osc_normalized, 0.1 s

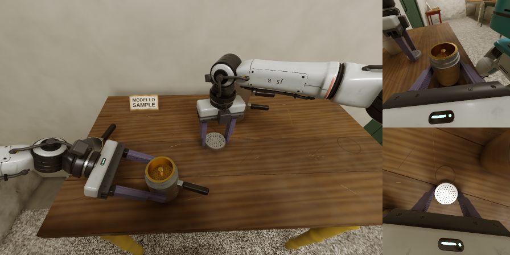R 516 -83 17, 0 0 -100, 19 -98 0, 74. L 351 75 50, -3 -91 -42, -100 3 0, 81. Base. Camera 150 0 467, 69 0 -73, 0 -100 0

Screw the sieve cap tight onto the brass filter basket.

[-0.030, 0.029, 0.064, 0.000, 0.000, 0.042, 0.00, 0.000, 0.000, 0.000, 0.000, 0.000, 0.000, -0.11, 0.000, 0.000, 0.000]
